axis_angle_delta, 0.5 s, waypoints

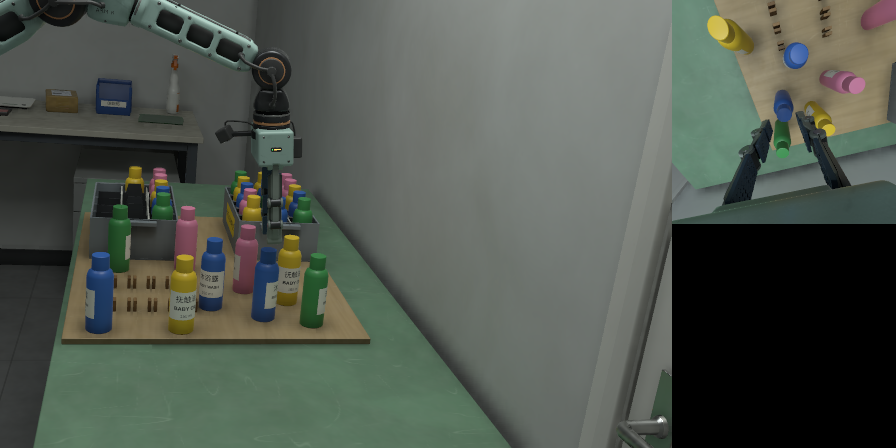R 664 -176 189, 9 2 -100, -2 100 2, 44. Base. Camera 425 -1547 609, 24 93 -28, 97 -22 11

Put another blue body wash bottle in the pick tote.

position: 0.0 0.2 -4.0; rotation: -0.74 -0.67 -0.06 0.7
base: 0.0 0.0 0.0
